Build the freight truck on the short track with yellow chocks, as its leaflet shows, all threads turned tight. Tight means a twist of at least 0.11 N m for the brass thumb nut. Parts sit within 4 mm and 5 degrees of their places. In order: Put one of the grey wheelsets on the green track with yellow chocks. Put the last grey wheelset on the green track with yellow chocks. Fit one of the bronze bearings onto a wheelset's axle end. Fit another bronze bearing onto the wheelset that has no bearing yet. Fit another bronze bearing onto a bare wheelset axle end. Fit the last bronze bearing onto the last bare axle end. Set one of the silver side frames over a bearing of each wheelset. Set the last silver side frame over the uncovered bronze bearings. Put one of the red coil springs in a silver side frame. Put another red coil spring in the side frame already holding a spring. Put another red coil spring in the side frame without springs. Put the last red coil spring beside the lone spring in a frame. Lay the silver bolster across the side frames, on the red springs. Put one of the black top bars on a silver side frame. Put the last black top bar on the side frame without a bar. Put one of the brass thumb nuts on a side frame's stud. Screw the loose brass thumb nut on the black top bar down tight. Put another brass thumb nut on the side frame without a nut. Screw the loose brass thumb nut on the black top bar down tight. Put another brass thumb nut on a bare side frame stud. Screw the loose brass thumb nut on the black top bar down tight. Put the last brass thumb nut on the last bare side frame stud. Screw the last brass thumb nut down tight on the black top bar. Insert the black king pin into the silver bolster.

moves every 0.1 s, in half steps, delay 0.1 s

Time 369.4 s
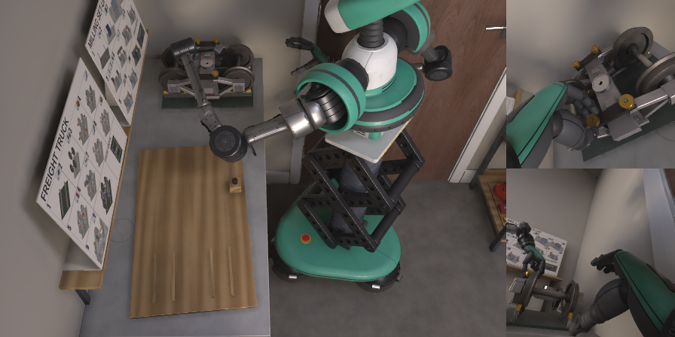C552 R530802610402514488483404524096t515488623i521606624m504606625r487607622l472604602e661800600 L447789576501600501506500400016t511469624i524439625m506437625r490457556l478458551e479771481

Lt501495499i499502500m500503499
Lt500497500i500501500m500501500
Lt499500500i500500499m500499500
Lt499501500i500499500m500499500
Lt499501500i500498500m500498500
Lt500502499i500498500m500497500
Lt500504500i500495500m500495500
Lt502505500i500494500m500495500r500501502l500501501
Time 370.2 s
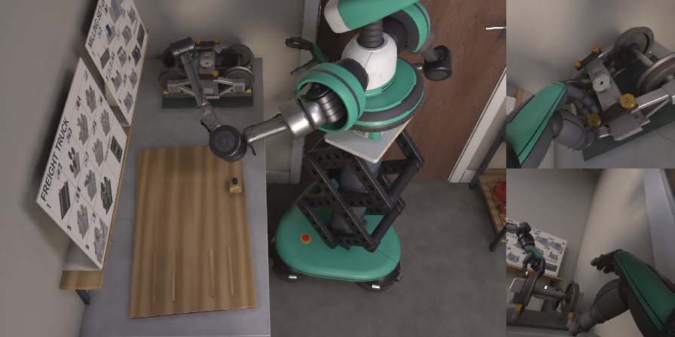C552 R530802610402515488483404524096t515488623i521606624m504606625r487607622l472604602e661800600 L446789576501600501507501400022t512472624i524435625m506434625r490457556l478458551e479770481

Lr500502506l501502505
Lt503502500r500501505l500502504
L502498501t502501500i499499500r500501503l501502504
L500482500r500502503l501502503
L501462498r500502503
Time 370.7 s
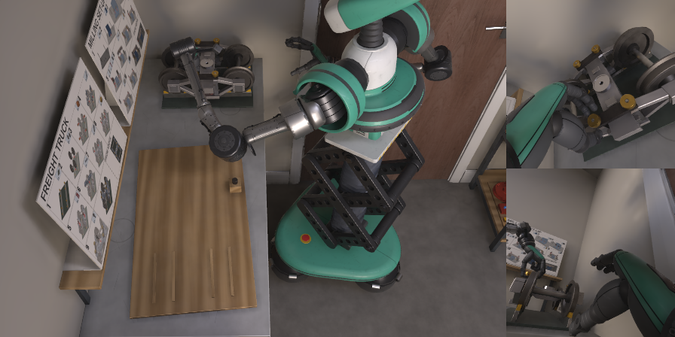C552 R529802610402515488483404524096t515488623i521606624m504606625r487607622l472604602e661800600 L446788576501600501506501400031t515476624i524430625m506430625r490460562l479462556e478770482

L507458480r500501503l500500502
L514468459
L520486431501502498500
L526500411503504500500r500499501l500499501
L530508399500504500500r500499501e544462389
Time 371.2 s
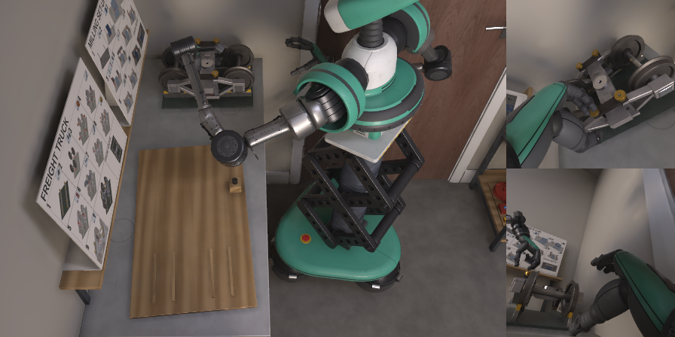C552 R529802611402515488483404524096t515488623i521606624m504606625r487607622l472604602e661800600 L450782563501600502505502400032t515476624i523430625m506430625r490461565l479461559e482766468

L531512397497504500500e553442390
L532514400494506501500e563410393
L534516404492508501500
L534518404492508501500
L534518404493508503500
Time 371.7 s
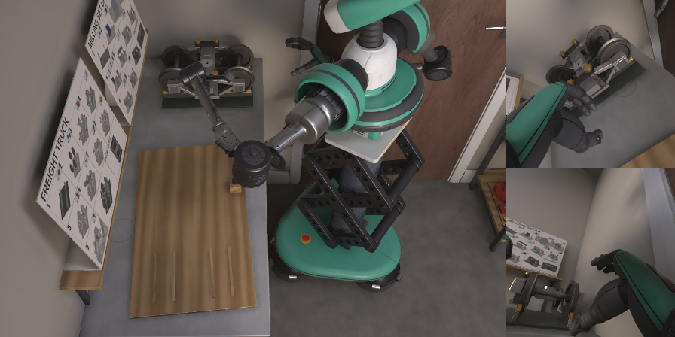C552 R529802610402514488483404524096t515488623i521606624m504606625r487607622l472604602e661800600 L459786535499600497500497400032t515476624i523430625m506430625r490460566l478461559e500738441

L535516402496508502500
L536516401500510500500
L539516400504512498500
L540516401504512498500
L540516401505512496500
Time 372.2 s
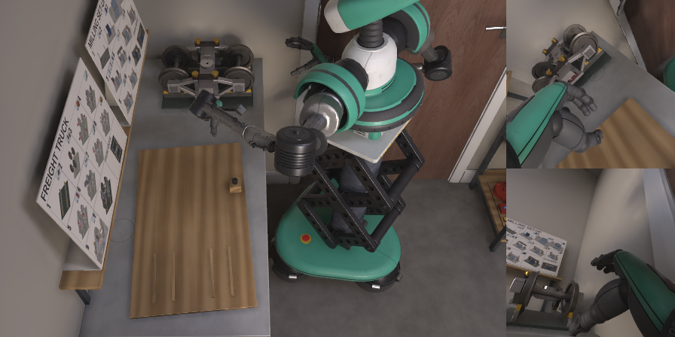C552 R530802610402514488483404524096t515488623i521606624m504606625r487607622l472604602e661800600 L469790509497600498491498400032t515476624i523430625m506430625r490460566l478461559e526720433

L542516402505512496500
L541518404506508495500
L541524407507504493500e569518485
L535532422506500495500e552522488
L527540441503500495500
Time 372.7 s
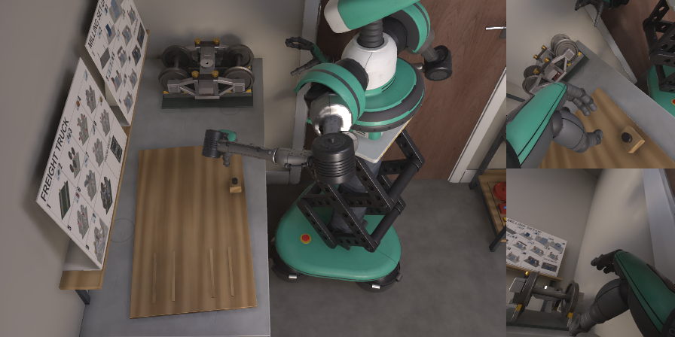C552 R530802610402514488483404524096t515488623i521606624m504606625r487607622l472604602e661800600 L480796484500600506486506401032t515476624i523430625m506430625r490460566l478461559e545723429

L515540464502500497500
L506534485
L501520496
L500506500
hold
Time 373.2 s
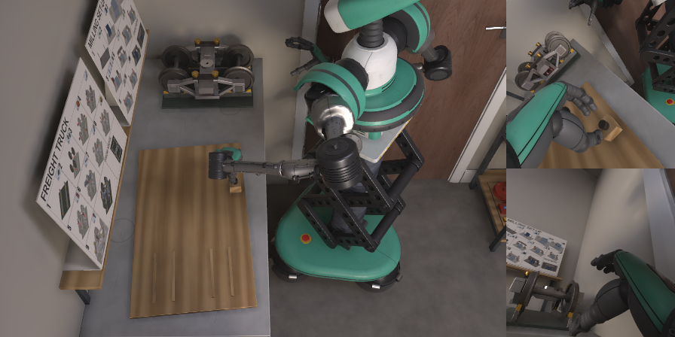C552 R529802610402515488483404524096t515488623i521606624m504606625r487607622l472604602e661800600 L482803480502600507486508401032t515476624i523430625m506430625r490460566l478461559e546724428

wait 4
L498498499
hold
hold
L502516501
L502530504
L500530503
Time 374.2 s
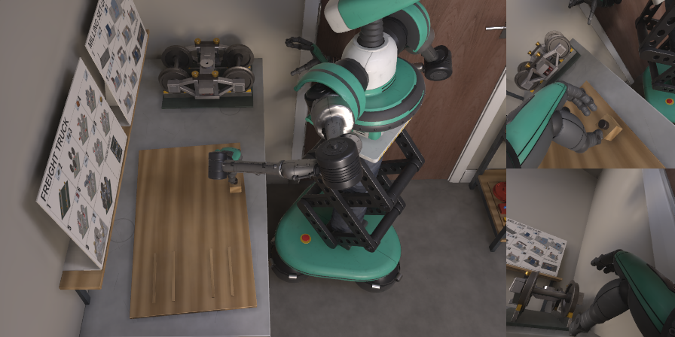C552 R530802610402514488483404524096t515488623i521606624m504606625r487607622l472604602e661800600 L482804480502600507486507401032t515476624i523430625m506430625r490460566l478461559e546725428

L502526501
L502520501
L500514500
hold
hold
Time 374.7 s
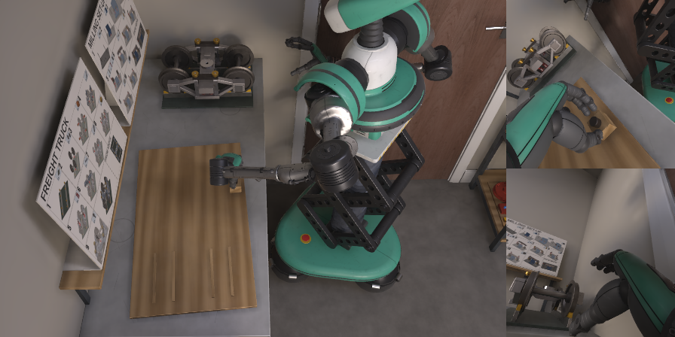C552 R530802610402515488483404524096t515488623i521606624m504606625r487607622l472604602e661800600 L482811480502600507486507401032t515476624i523430625m506430625r490460566l478461559e543726428

hold
Lt500495500i500504500m500505500
hold
Li500504500m500505500
Lt500496500i500504500m500505500
Lt500496500i500504500m500505500
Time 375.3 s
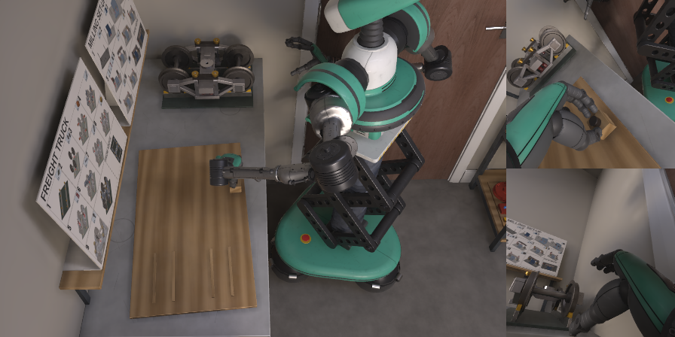C552 R530802610402515488483404524096t515488623i521606624m504606625r487607622l472604602e661800600 L482811480502600507486507401022t515472624i523434625m506435625r490460566l478461559e543726428

Li500504500m500505500
Lt500496500i500504500m500505500
Lt500496500i500504500m500505500
Lt500501500i500505500m500501499
Lt500501500i500505500m500500499
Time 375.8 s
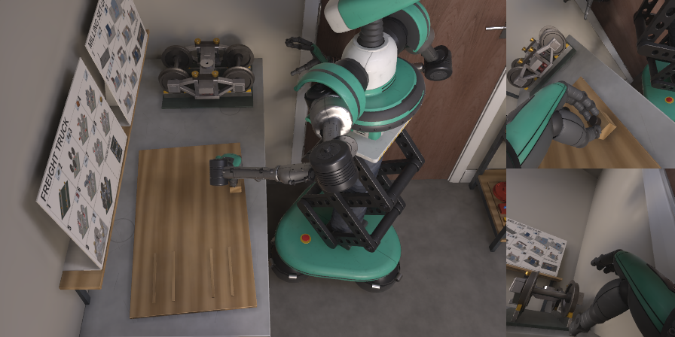C552 R530802610402515488483404524096t515488623i521606624m504606625r487607622l472604602e661800600 L482811480502600507486507401013t515468625i524440625m506441626r490460566l478461559e543726428

Lt500494498i500501499m500504498
Lt501487496i499502498m500506498r500500497l501500498
Lt501489497i499501499m500505499
Lt501489497i499503499m500505498r500500497l501500497
L500492500i499504499m500506498r500500497
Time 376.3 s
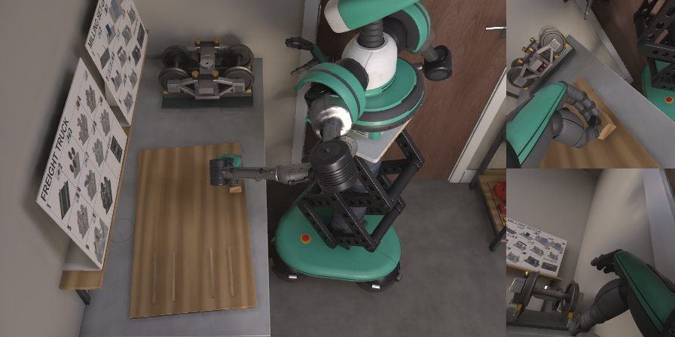C552 R530802610402515488483404524096t515488623i521606624m504606625r487607622l472604602e661800600 L482811480502600507486507401011t515467624i523440625m506442625r490460563l479461557e543726428

L502480501i499505498l501500498
L502470501r500500497l500500498
L500466500t501489497m499506497l500500498
L499460504r500499497l500500498
L497450510l500499498
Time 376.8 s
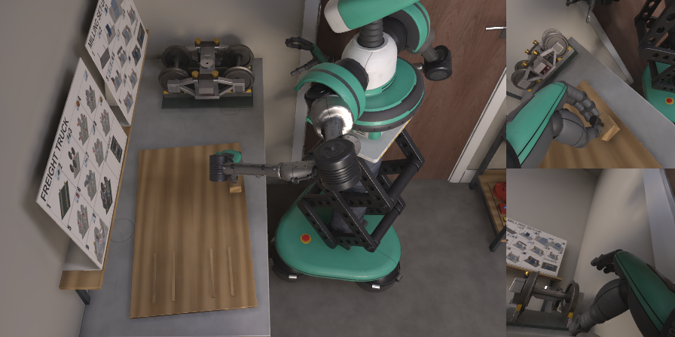C552 R530802610402515488483404524096t515488623i521606624m504606625r487607622l472604602e661800600 L482804480502600507486507401010t516467624i523440625m506443625r490460559l479461554e546725428

L491444530t500488497r500499498
L484444557502502501500l500499499e483516496
L479444578m500506497r499499498l500499499
L473444586500502500500i499506498
L474444589501504498500t499487496m500507497r499499499l500499499
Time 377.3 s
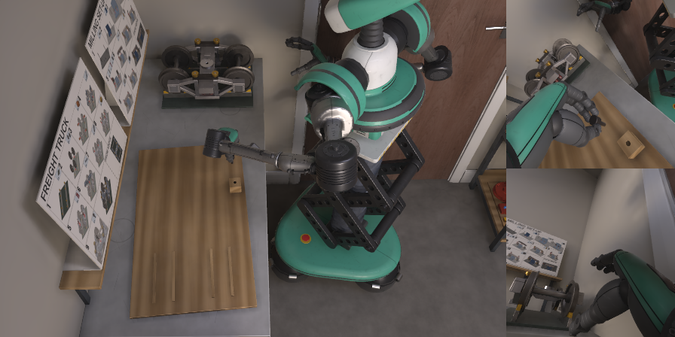C552 R530802610402514488483404524096t515488623i521606624m504606625r487607622l472604602e661800600 L478789494501600507484507401010t516466624i523440625m506443625r490458557l478459552e539726428

L474444589t499486495r500498499
L477448591502502501500
L479456595503502502500
L481466599505500503500
L483476603507498505500
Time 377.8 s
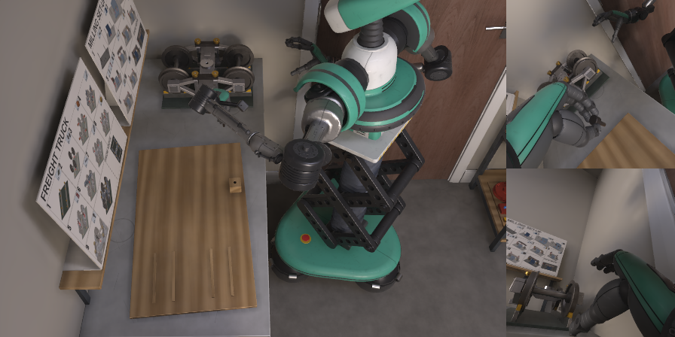C552 R530802610402515488483404524096t515488623i521606624m504606625r487607622l472604602e661800600 L472776519502600508482508402010t516466624i523440625m506443625r490457556l478458551e518731432

L487482606507498505500
L487488606507500505500
L484494606
L481498607
L477500606501502498500
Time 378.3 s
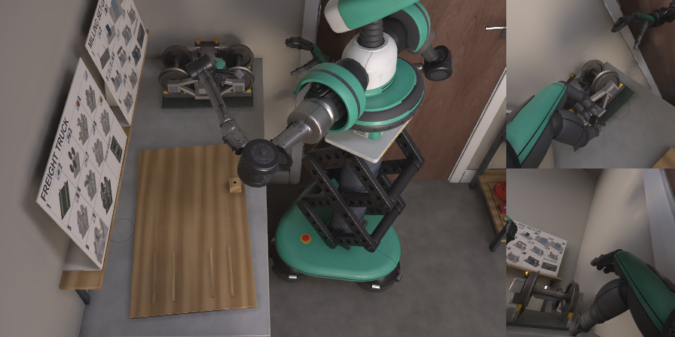C552 R530802610402515488483404524096t515488623i521606624m504606625r487607622l472604602e661800600 L468772548499599511482511402010t516466624i523440625m506443625r490457556l478458551e492749449

L474502606500504497500
L474506606496504495500
L474510606496504495500
L472512605496500499500
L470516601494496501500
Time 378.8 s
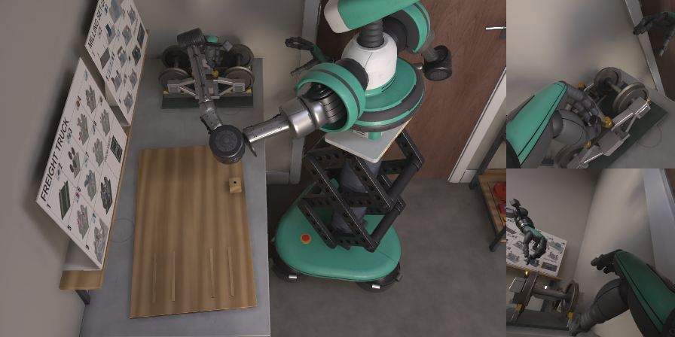C552 R529802610402515488483404524096t515488623i521606624m504606625r487607622l472604602e661800600 L462773575505599510479510403009t516466624i523440625m506443625r490457556l478458551e478761475

L471518590496494502500
L474518572497492505500
L480524549498492506500t498487496m500508496
L489532526
L494536508
